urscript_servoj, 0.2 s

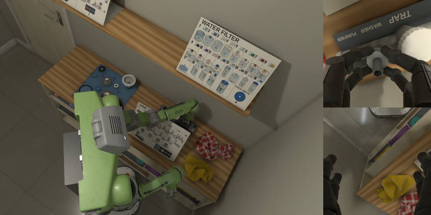R joints -12 -54 94 78 106 164 27, 362 -140 251, 0 0 -100, 0 100 0, 126, tips 18 -74 147, 18 74 147, -18 74 147, -18 -74 147. L joints 13 35 11 47 142 115 64, 618 322 97, 0 0 -100, -41 91 0, 10, tips 20 12 145, 18 -13 145, -18 -14 145, -18 14 145. Torso joints 828. Base. Camera 91 -370 1775, 19 43 -88, 97 -20 12
servoj([-0.2009, -0.9500, 1.6486, 1.3619, 1.8480, 2.8578, 0.4788]) # right
rq_move(0) # right
set_thumb([0.018, -0.074, 0.147]) # right
set_index([0.018, 0.074, 0.147]) # right
set_middle([-0.018, 0.074, 0.147]) # right
set_ring([-0.018, -0.074, 0.147]) # right
servoj([0.2263, 0.6161, 0.1931, 0.8217, 2.4774, 1.9986, 1.1092]) # left
rq_move(235) # left
set_thumb([0.020, 0.012, 0.145]) # left
set_index([0.018, -0.013, 0.145]) # left
set_middle([-0.018, -0.014, 0.145]) # left
set_ring([-0.018, 0.014, 0.145]) # left
set_torso([0.828])
set_base([0.000, 0.000, 0.0000])

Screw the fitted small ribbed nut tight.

servoj([-0.2013, -0.9495, 1.6478, 1.3621, 1.8481, 2.8576, 0.4793]) # right
servoj([0.2263, 0.6028, 0.2308, 0.7924, 2.4806, 1.9903, 0.6421]) # left
rq_move(254) # left
set_thumb([0.018, 0.000, 0.139]) # left
set_index([0.018, 0.007, 0.135]) # left
set_middle([-0.018, 0.007, 0.135]) # left
set_ring([-0.018, -0.006, 0.135]) # left
set_base([0.000, 0.000, 0.0002])
